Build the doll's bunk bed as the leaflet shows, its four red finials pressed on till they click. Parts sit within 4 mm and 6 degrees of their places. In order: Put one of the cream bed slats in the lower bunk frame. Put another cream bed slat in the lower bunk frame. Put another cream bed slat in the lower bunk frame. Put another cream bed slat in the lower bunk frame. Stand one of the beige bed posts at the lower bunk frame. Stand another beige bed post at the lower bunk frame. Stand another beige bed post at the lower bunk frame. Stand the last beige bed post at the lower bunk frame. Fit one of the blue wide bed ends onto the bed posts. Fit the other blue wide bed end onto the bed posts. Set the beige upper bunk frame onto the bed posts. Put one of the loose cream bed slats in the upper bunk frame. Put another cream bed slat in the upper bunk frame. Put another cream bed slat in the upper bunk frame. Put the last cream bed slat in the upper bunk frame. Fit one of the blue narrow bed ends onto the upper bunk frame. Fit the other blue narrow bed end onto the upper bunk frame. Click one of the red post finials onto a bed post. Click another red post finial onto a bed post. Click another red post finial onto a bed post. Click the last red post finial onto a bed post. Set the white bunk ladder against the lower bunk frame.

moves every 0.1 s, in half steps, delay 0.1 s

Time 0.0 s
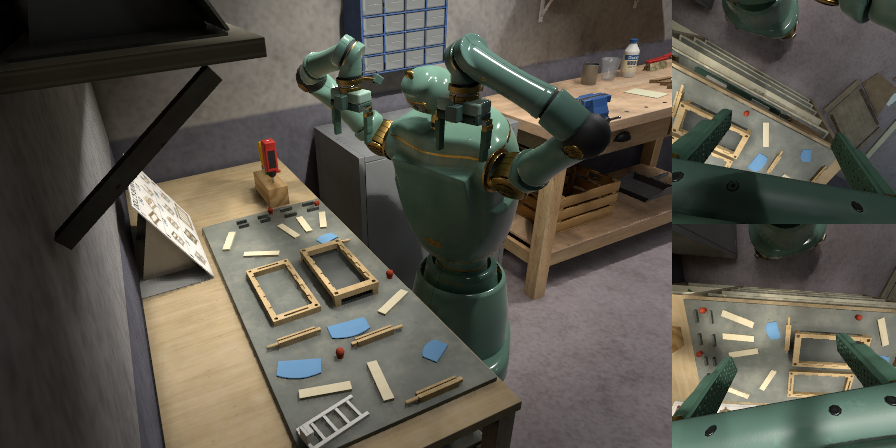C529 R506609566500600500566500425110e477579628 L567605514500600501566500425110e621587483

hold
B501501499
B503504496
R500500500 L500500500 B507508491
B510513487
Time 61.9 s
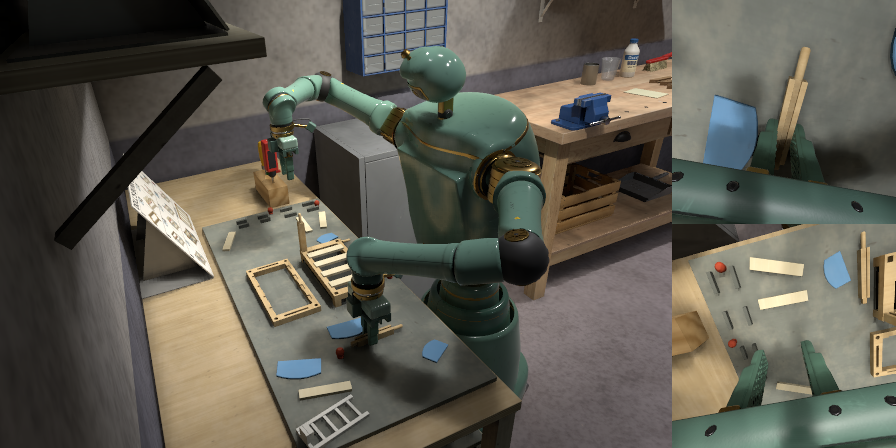C529 R456642584500600500542500409038e484593651 L508687451500600500542500409015e571615420

R509488470494516496500 L502482502
R516480439488530492500 L496464504506490502500
R523470409482544489500 L488444512514474503500
R528464389477554485500 L477428525522452505500
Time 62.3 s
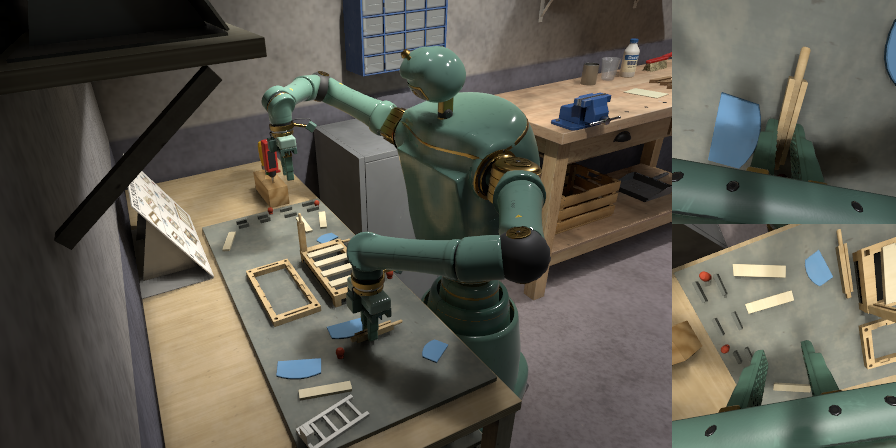C529 R458640577503600495530495405038e481592648 L508682452500600502545502410015e572614420

R530462383475558479500e474490445 L467422535534432507500
R530460381477558475500 L462418541542424502500
R532458381479556473500 L460414544548420498500
R530460379479556471500 L460412544550420492500
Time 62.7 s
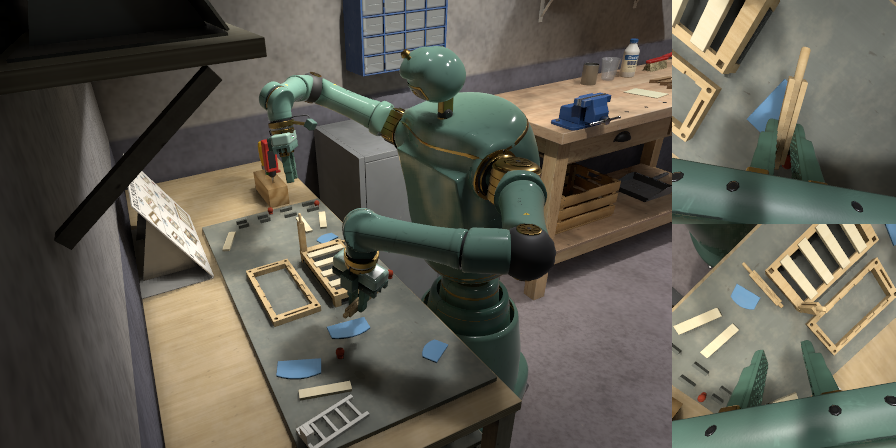C529 R464631552512597477486478403038e475589635 L501666459491597523579521443015e573613420

R530460383479556469500 L460414544554424486500
R530458381481554465500 L458414544555428482500e490500502
R530458379483552463500 L460412544557430478500
R530458381485550461500 L467424535551444478500
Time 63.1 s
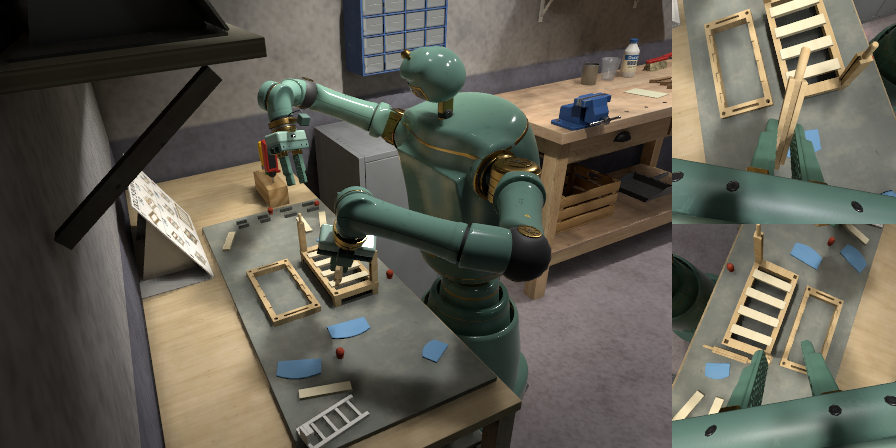C529 R470623525520588458443476422038e470590619 L492646469478584549598521507015e571613420

R530456383484548457500e493500428 L475444525539460481500
R528464389486544458500e497506432 L485468517524476487500
R524478403489534466500e498514436 L494486508510490496500
R519494429491522478500e498516454 L500496502
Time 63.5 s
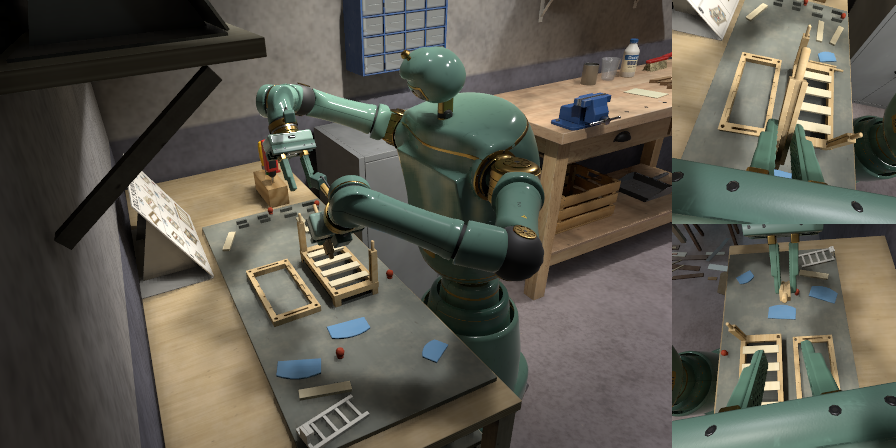C529 R477614500528576442414493450038e469591603 L486634474471571564591500541015e569614421

R515506459494510490500e499510472
R509508482
hold
R500500498
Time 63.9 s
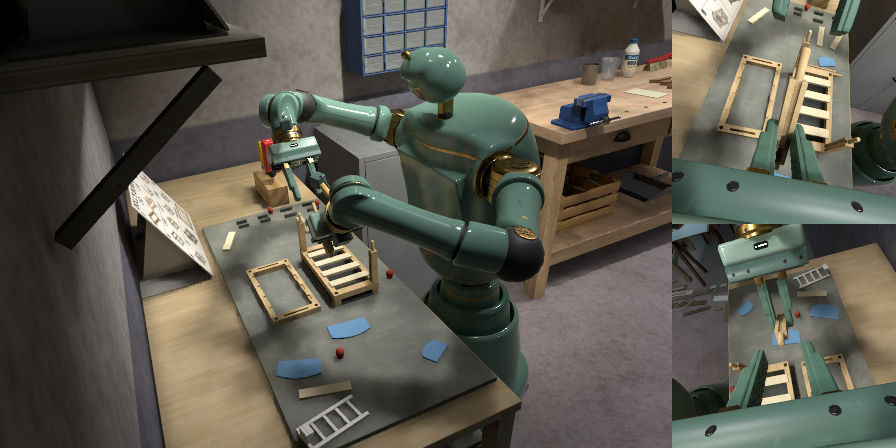C529 R480615489530571436409501458038e469593595 L486633475471571564591500542015e569614421

hold
hold
R510508490
R517516479
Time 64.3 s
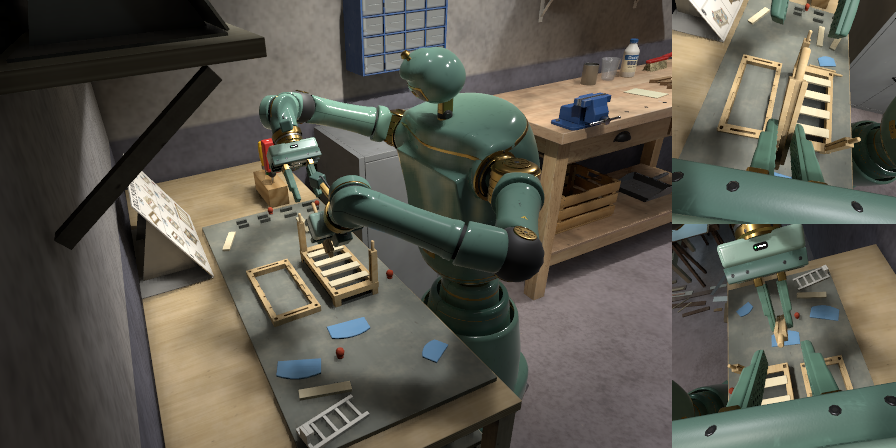C529 R480615489530571436409500458038e468593595 L486633474471571564591500542015e569614421

R519524471
R517530469
R513532471
R513528475
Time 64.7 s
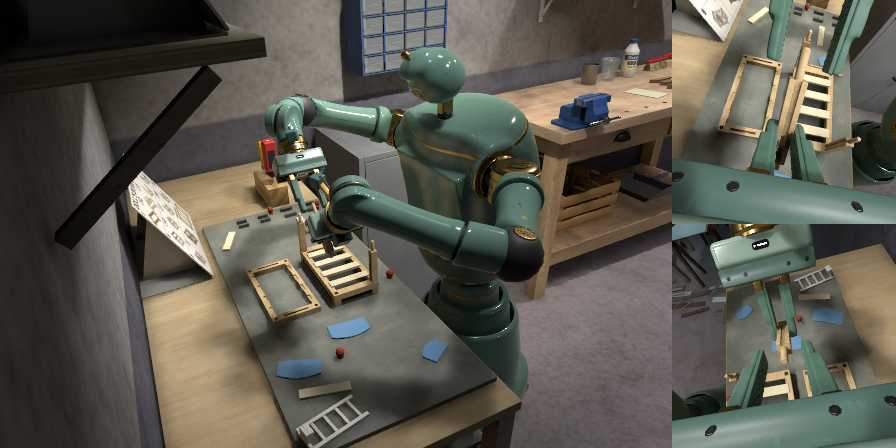C529 R483620483530571436409500458038e469595590 L486634474471571564591500542015e569614421

R509520484
R508510490500500500500
R504504496
hold
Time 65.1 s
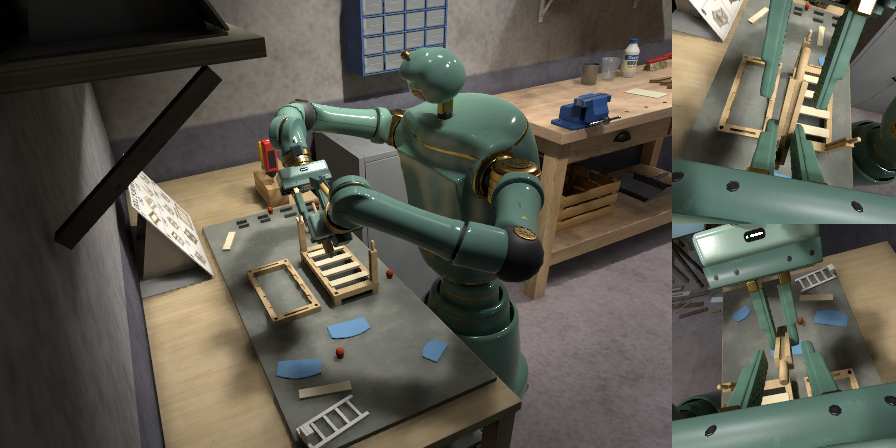C529 R485625479530571436409500458038e469597586 L486633474471571564591500542015e569614421

hold
hold
R502498500500500500462
hold
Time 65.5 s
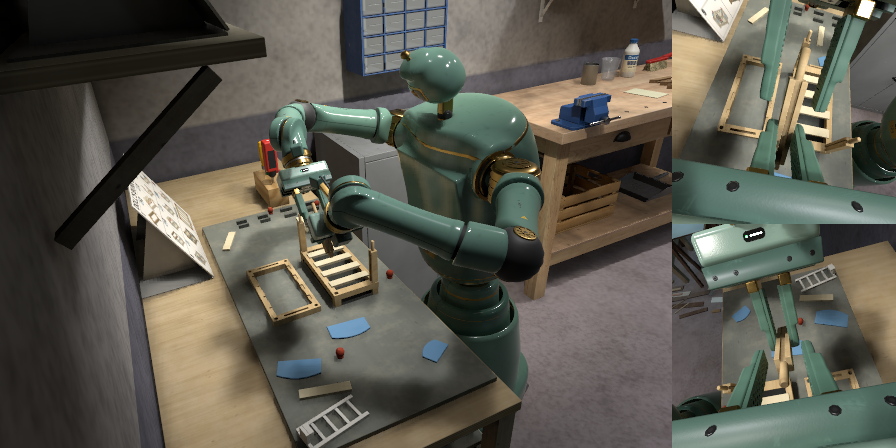C529 R486625479530571436409500458037e469597586 L486634474471571564591500542015e569614421

hold
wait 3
L500500500500500500517
hold
hold
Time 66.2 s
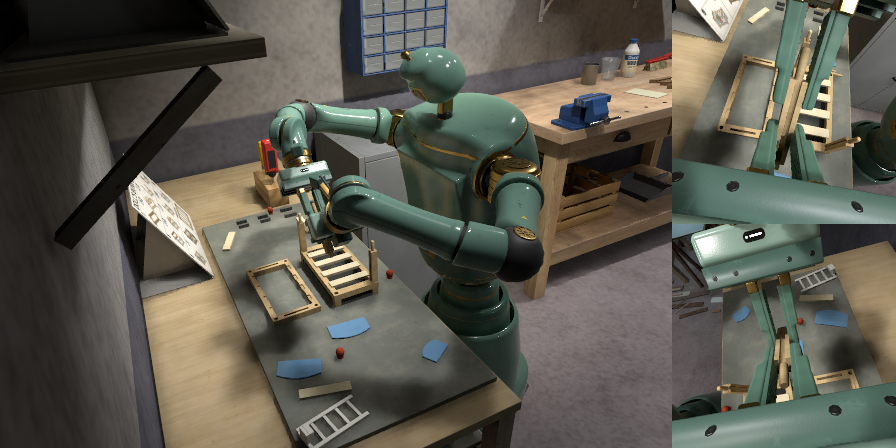C529 R486625479530571436409500458015e469597586 L486634474471571564591500542027e569614421

L502498502
R498496506 L504492498
R496488512500500502500 L508484488
R497492516502490512500 L517478473496500500500
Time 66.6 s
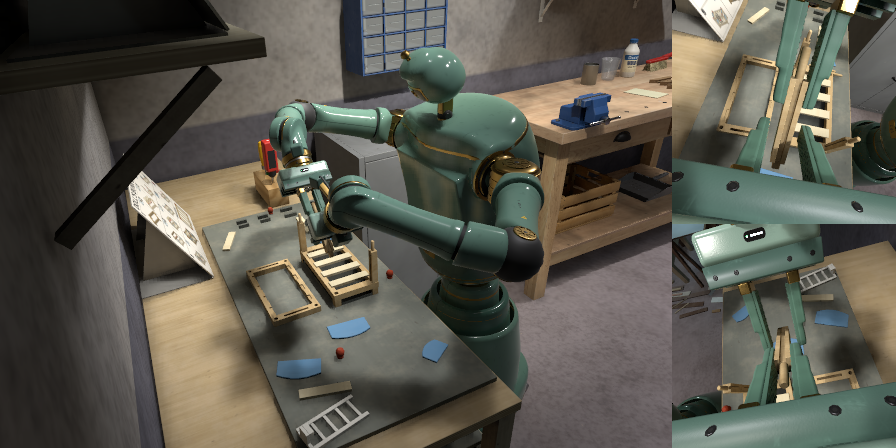C529 R485625479530571436409501458015e469597587 L486633474471571565591499542032e569614421

R501506518507474528500 L529476461490500496500
R507526514512456544500 L544490450478500491500
R510546508516440555500 L560516444463500483500
R514556503518428559500 L572534441453500478500
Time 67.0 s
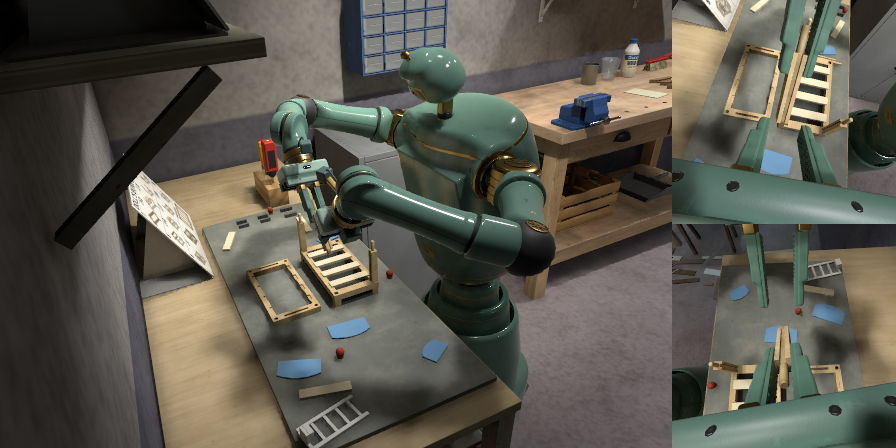C529 R485627482526579445420486442015e470593585 L492629466473577558591500542032e574610420

R514558503522424555500 L576540439449500476500
R512558506526420549500 L578540437447500476500
R512556506528418543500 L578540437447500476500
R514554505529418537500 L566532446453500478500
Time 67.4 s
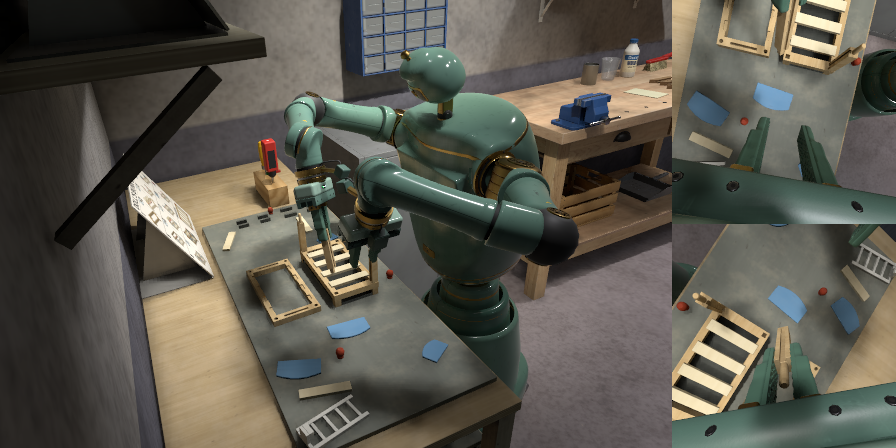C529 R488640483515595471475475406015e477589572 L508638452487596527591501542032e582605419

R512554506529422529500 L549522462465500483500
R510546504525438519500 L529514479480500489500
R506534502516462511500 L512506492
R502520502508482506500
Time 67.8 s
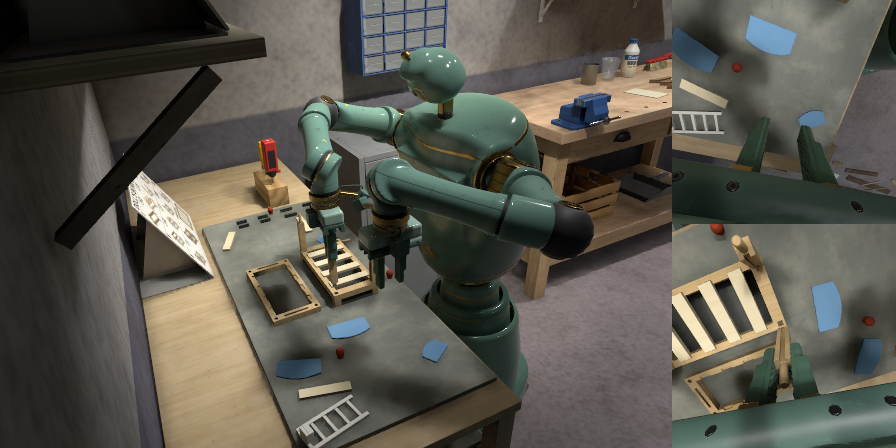C529 R490652484502600496534496406015e486589559 L519643443499600501591500542032e586602419

R502506502502494502500 L500498500498500500500
hold
hold
hold
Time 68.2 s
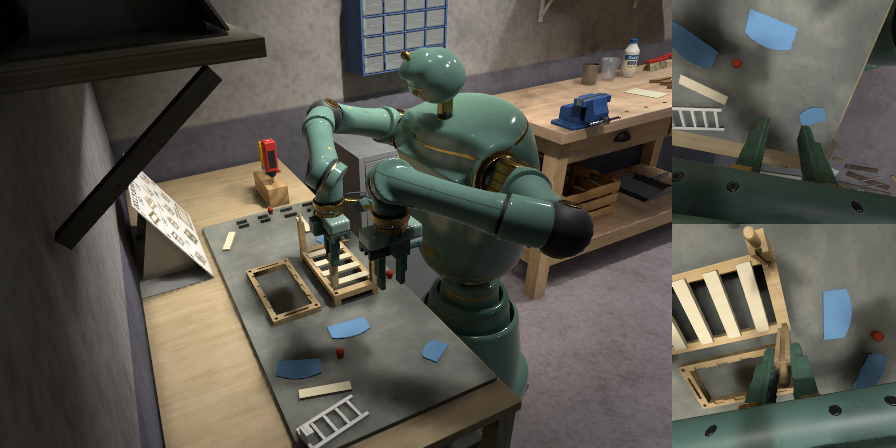C529 R491655484500600500542500409015e488590556 L519643443500600500591500542032e586602419

R500500500
R502502502
R504504502
R502506500500500498500
R502506500
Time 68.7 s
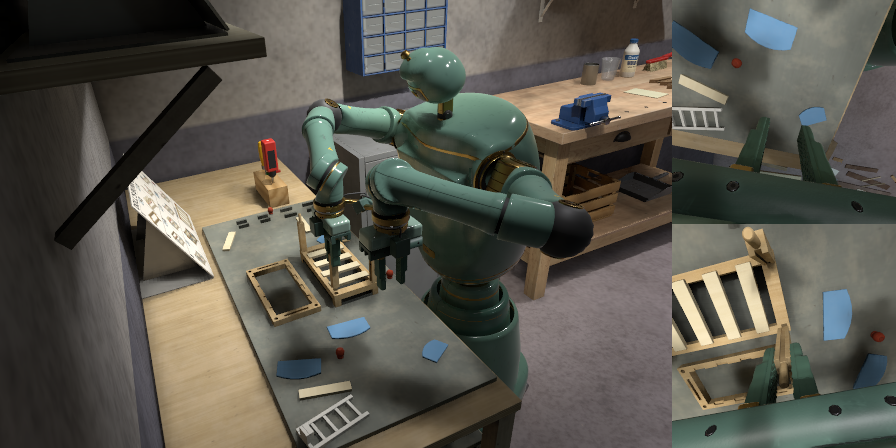C529 R491655484500600500541500409015e487590556 L519643443500600500591500542032e586602419

R502508500
R502508502 L502498502
R502508502
R500508500
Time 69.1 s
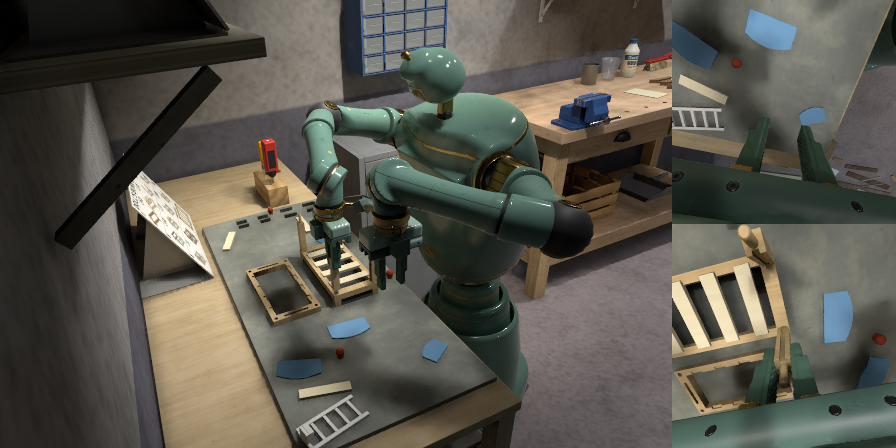C529 R491657484501600500542500409015e487592556 L519643443500600500591500542032e586602419

R500508500
R500508500
R502508502
R502508502
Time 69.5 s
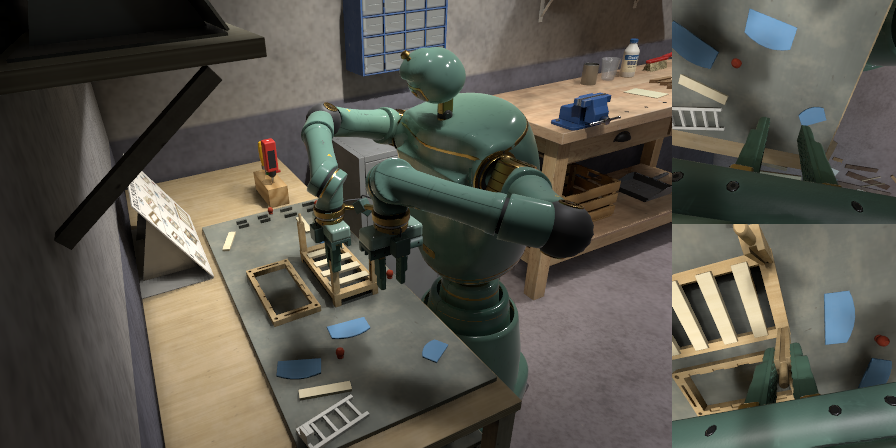C529 R491659484501600500541500409015e487593556 L519643443500600500591500542032e586602419

R500508502
R500506500
hold
hold
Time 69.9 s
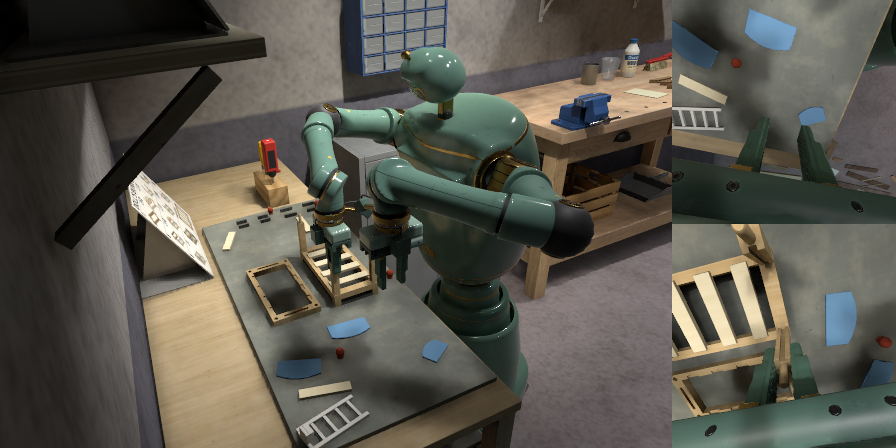C529 R491660484501600500541500409015e486593556 L519643443500600500591501542032e586602419

R500500500
hold
hold
hold
hold
